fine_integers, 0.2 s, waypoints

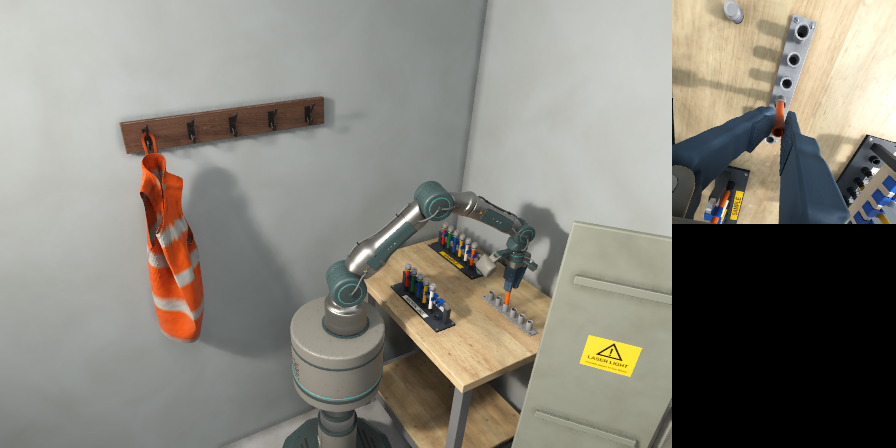R 667 -55 120, 1 0 -100, -99 -17 -1, 13. Base. Camera -385 -1270 1218, 25 84 -49, 96 -29 0
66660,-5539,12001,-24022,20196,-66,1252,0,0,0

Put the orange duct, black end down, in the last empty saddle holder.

64936,-5339,19414,-24031,20210,1,902,-81,65,0
